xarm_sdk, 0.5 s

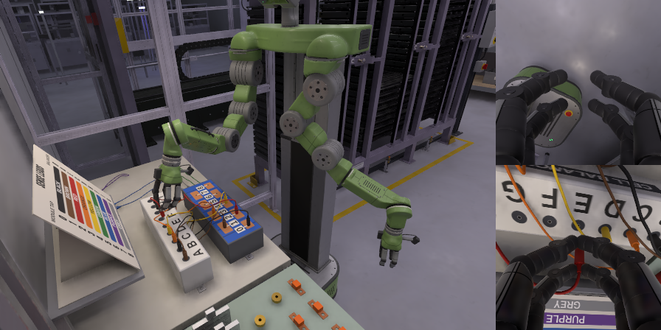R 625 -28 1000, 36 2 -93, -5 100 0, 0, tips 19 -6 146, 18 5 146, -18 9 146, -18 -8 146. L 4 490 669, 0 1 -100, 89 47 0, 24, tips 18 20 146, 18 -20 147, -18 -20 147, -18 20 147. Base. Camera 917 777 1586, -56 -67 -49, -75 66 -6
right.set_servo_cartesian([625.2, -28.0, 999.9, -179.8, 21.1, -177.1])
right.set_gripper_position(0)
right.move_thumb(18.5, -6.1, 145.8)
right.move_index(18.4, 5.0, 145.7)
right.move_middle(-18.4, 9.3, 146.0)
right.move_ring(-18.4, -8.3, 146.3)
left.set_servo_cartesian([3.8, 490.0, 669.3, 179.9, -0.4, 117.7])
left.set_gripper_position(159)
left.move_thumb(18.5, 19.8, 146.5)
left.move_index(18.4, -19.7, 146.6)
left.move_middle(-18.4, -19.8, 146.6)
left.move_ring(-18.4, 19.7, 146.6)
base.move(0.0, 0.0, 0.0)

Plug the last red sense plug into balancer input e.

right.set_servo_cartesian([625.0, -29.6, 989.4, -179.7, 20.5, -176.6])
right.move_thumb(18.5, 1.7, 141.8)
right.move_index(18.4, -6.7, 139.8)
right.move_middle(-18.4, -3.2, 141.1)
right.move_ring(-18.4, 4.6, 140.5)
left.set_servo_cartesian([3.8, 489.9, 669.3, 179.9, -0.4, 117.7])
left.set_gripper_position(157)
left.move_index(18.4, -19.6, 146.6)
left.move_middle(-18.4, -19.7, 146.5)
left.move_ring(-18.4, 19.4, 146.5)
base.move(0.2, -0.1, 0.0)
